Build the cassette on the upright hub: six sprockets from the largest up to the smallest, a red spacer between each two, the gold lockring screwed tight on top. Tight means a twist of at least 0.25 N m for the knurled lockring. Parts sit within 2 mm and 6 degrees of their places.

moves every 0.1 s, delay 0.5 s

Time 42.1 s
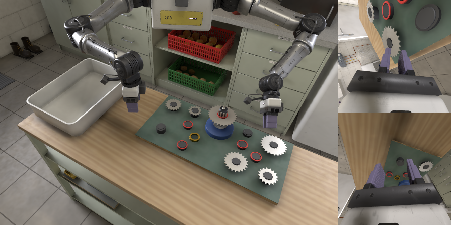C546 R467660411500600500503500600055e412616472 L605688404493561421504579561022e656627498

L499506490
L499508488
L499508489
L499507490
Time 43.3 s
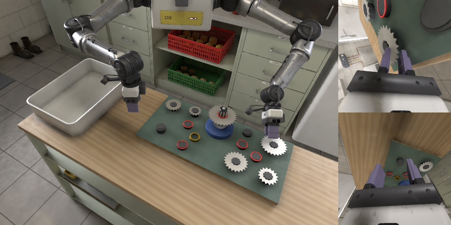C546 R467660411500600500503500600055e412616472 L605695397493559420505581559022e652631493

hold
hold
L500501500
L500501500
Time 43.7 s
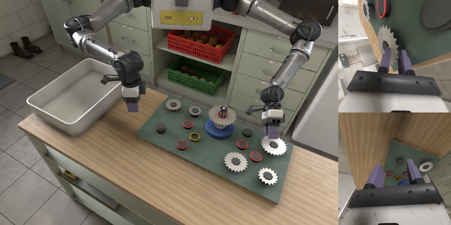C546 R467660411500600500503500600055e412616472 L605695397493559420505581559022e652631493

L500498499
L499493498
L499490498
L499488498
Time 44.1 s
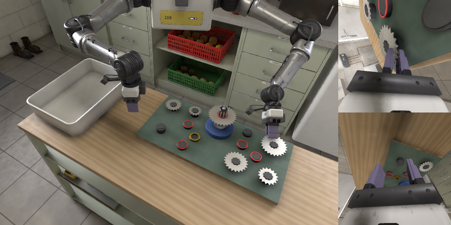C546 R467660411500600500503500600055e412616472 L605694397493558419505581558010e652631493

L499486497
L499480497501499500500
L499469497498499500500
L499458497494498500500e505483503
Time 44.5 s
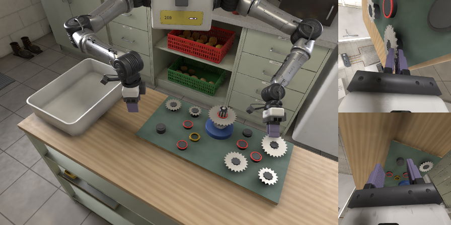C546 R467660411500600500503500600055e412616472 L605690396493557418505582557006e653629493

L497450497490497499500e506487506
L486456505488496499500e504495505
L470475518487495500500e499506500
L457490525487495500500
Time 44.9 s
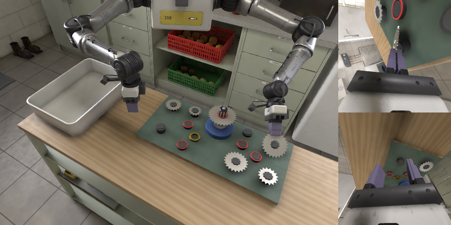C546 R467660411500600500503500600055e412616472 L605683394494558419504582558002e654625493

L452496527487496500500
L452497527487496500500
L453498527487496500500
L453499528487496500500
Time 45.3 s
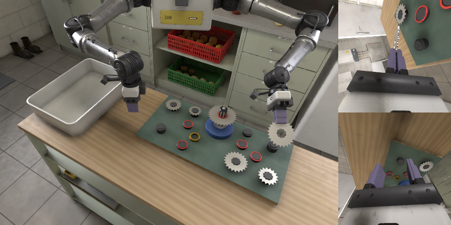C546 R467660411500600500503500600055e412616472 L601665395498546411503589546002e655623495

L453498528488496499500e470528477
L454498527488496499500e465528476
L454499527488496500500e461530477
L463504522489496500500e464528483
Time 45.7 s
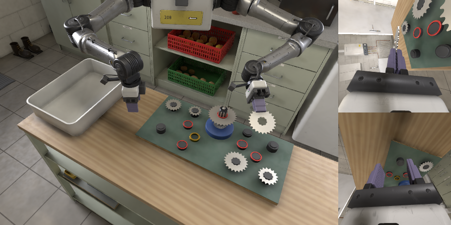C546 R467660411500600500503500600055e412616472 L582663407505529404500596529002e648632488

L476510514491497500500
L490511506494498499500
L497507502
L500501500
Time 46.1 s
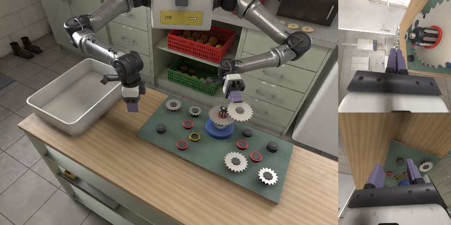C546 R467660411500600500503500600055e412616472 L563662419511511401500599511002e635644479

hold
hold
L500501500
L500503500499499500500
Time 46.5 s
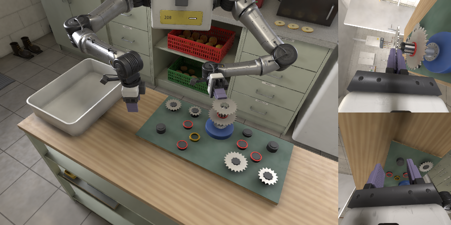C546 R467660411500600500503500600055e412616472 L554665424515500401500600500002e627651477

L500505500
L500506500500499500500
L500506500
L500506500
L500506500
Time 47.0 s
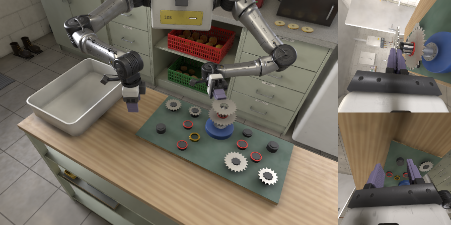C546 R467660411500600500503500600055e412616472 L554666424515500401500600500002e627651477

L500506500
L500506500
L500506500
L500506500
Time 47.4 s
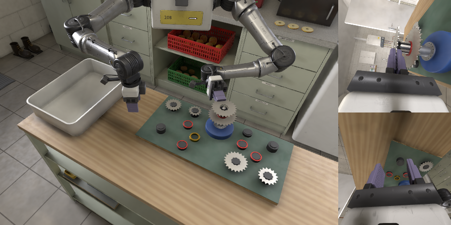C546 R467660411500600500503500600055e412616472 L554668424516500401500600500002e626653477

L500504500
L500502500
hold
hold
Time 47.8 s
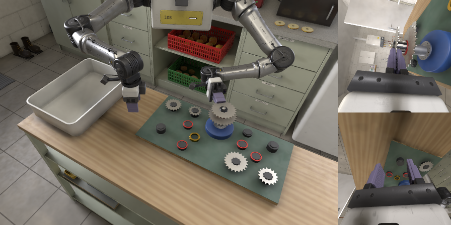C546 R467660411500600500503500600055e412616472 L554671424516500401500600500002e626654478

L500500500500500500511
hold
hold
hold
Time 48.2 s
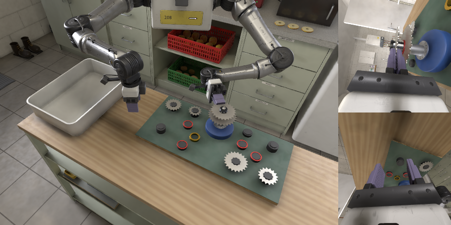C546 R467660411500600500503500600055e412616472 L554672424516500401500600500002e626654478

hold
hold
hold
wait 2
L500500503
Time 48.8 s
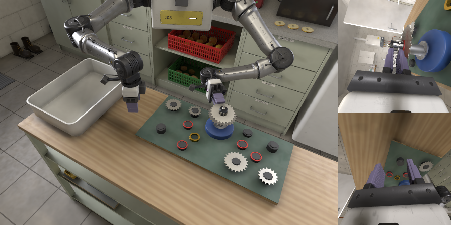C546 R467660411500600500503500600055e412616472 L554672424516500401500600500013e626654478

L499500509
L498500514e499501500
L497500516
L498499512
L499500506
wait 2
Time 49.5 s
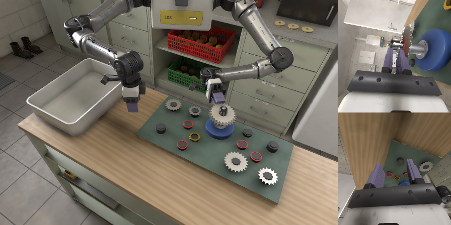C546 R467660411500600500503500600055e412616472 L553672426516500401500600500013e626655478

L497497499505502499500
L494493500512504498500
L492489501518506497500
L491487504522507496500
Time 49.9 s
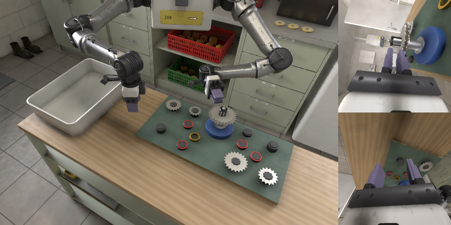C546 R467660411500600500503500600055e412616472 L553672431516500401500600500013e625656479

L491484507523508495500e504478490
L491483509524508495500e503476488
L493481510524508496500e502475488
L494480512524508496500
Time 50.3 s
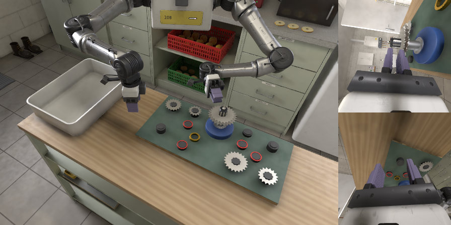C546 R467660411500600500503500600055e412616472 L551670431512511401502599511013e627653477

L495483512524509496500
L496487511525509495500
L498491509525508495500
L500494508525508496500
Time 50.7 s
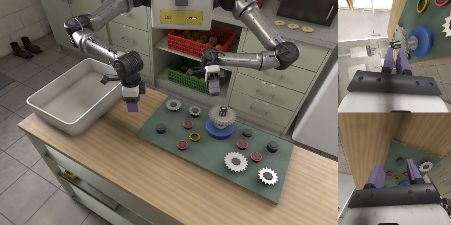C546 R467660411500600500503500600055e412616472 L547664434503543410512590543013e628643473

L502499506524508496500
L504502504524508496500
L505505499523508496500
L506506492520507496500
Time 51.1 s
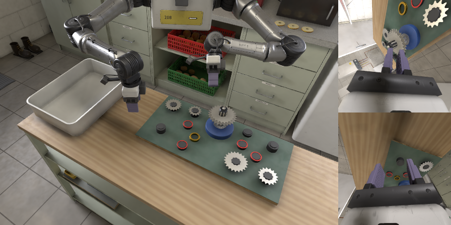C546 R467660411500600500503500600055e412616472 L546657438497571430524569569013e628634469

L508507485519507496500
L510506483519506497500
L510504491519506497500
L508503502518506496500
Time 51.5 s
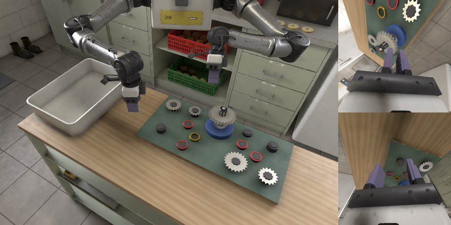C546 R467660411500600500503500600055e412616472 L547657441495591459536540584013e628630468

L504501505511504497500
L501501503504502499500
hold
hold
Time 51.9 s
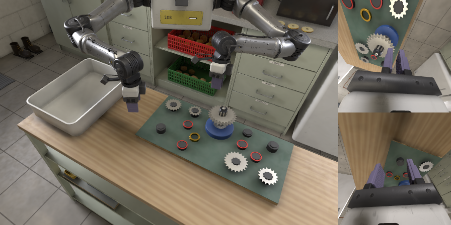C546 R467660411500600500503500600055e412616472 L550659435497599486546513588013e627629467

B500500499
B501501492
B502503478
B502505461
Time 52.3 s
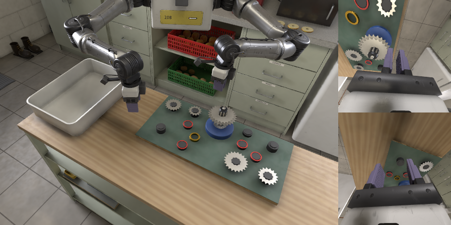C546 R467660411500600500503500600055e412616472 L552660436500600500551500586013e626628466

B503507446
B504509436
B504511429
B503512427
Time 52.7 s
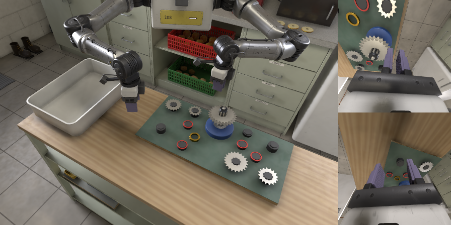C546 R464660412500600500505500600055e410616474 L549660435500600500553500585013e624628463

L501500500 B503511429
B502510435
B501508445
B501506458
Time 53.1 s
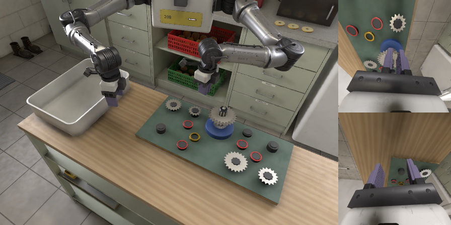C546 R439659424500600500526500597055e401616493 L527660429500600500569500572013e609628444

B500504473
hold
hold
hold
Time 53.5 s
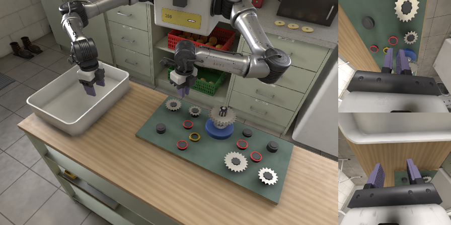C546 R422659437500600500541500591055e395616515 L510660428500600500580500560013e590628427

hold
hold
hold
hold
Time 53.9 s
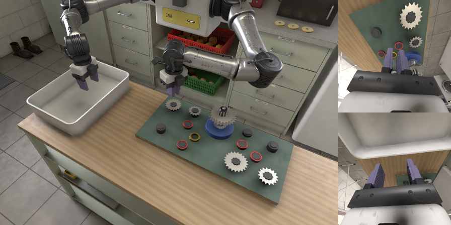C546 R418660442500600500545500589055e394616520 L505660429500600500583500556013e585628424

hold
L510496495500499500540
L522493489500497500540
L536493481500497500540
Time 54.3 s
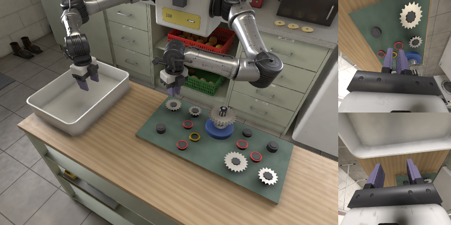C546 R418660442500600500545500589055e394616520 L505660428500600500583500556013e585628424

L545496476500497500540
L550498474500498500540
L551499474500498500534
L551501474500498500500
L551503474500497500500
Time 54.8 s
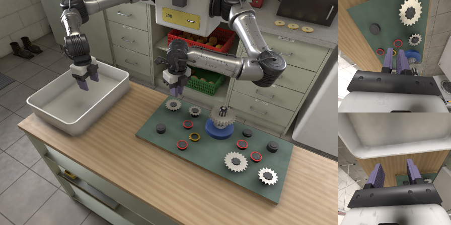C546 R418660442500600500545500589055e394616520 L511658425500600500582500558013e594627425

L550508474500497500500
L549514474500497499500
L546522476500497499500
L543529478500497500500
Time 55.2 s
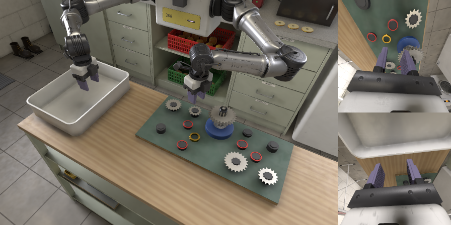C546 R418660442500600500545500589055e394616520 L534657413499600500579501561048e613623431

L539536480500497500500
L534541482500497500500
L528545485499497500500
L523546488499497500500e503506504
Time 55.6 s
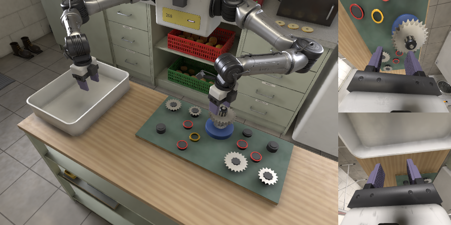C546 R418660442500600500545500589055e394616520 L552661404500600500577500564055e627621440

L517538492e501505502
L511526494500498500500e499504500
L505514497
hold
